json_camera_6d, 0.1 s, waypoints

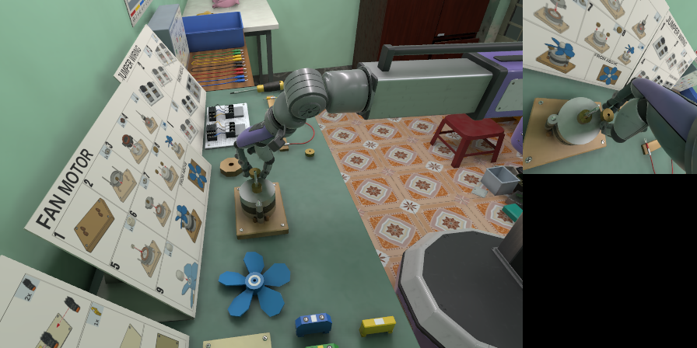R -15 -5 703, 7 76 65, -88 -26 40, 21, tips 12 29 122, 25 65 123, 6 65 123, -8 30 72, -16 30 62. Base. Camera 538, -7 -76 -65
{"arm": {"position": [-0.015, -0.005, 0.703], "rotation": [-0.474, 0.600, -0.644, -0.877, -0.261, 0.403], "gripper": 0.021, "thumb": [0.012, 0.029, 0.122], "index": [0.025, 0.065, 0.123], "middle": [0.006, 0.065, 0.123], "ring": [-0.008, 0.030, 0.072], "little": [-0.016, 0.030, 0.062]}, "base": [0.000, 0.000, 0.000]}

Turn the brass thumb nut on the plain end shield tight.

{"arm": {"position": [-0.015, -0.005, 0.703], "rotation": [0.001, 0.649, -0.761, -0.997, 0.059, 0.048], "gripper": 0.027, "thumb": [0.012, 0.024, 0.122], "index": [0.025, 0.070, 0.123], "middle": [0.006, 0.070, 0.123], "ring": [-0.008, 0.030, 0.072], "little": [-0.016, 0.030, 0.062]}, "base": [0.000, 0.000, 0.000]}
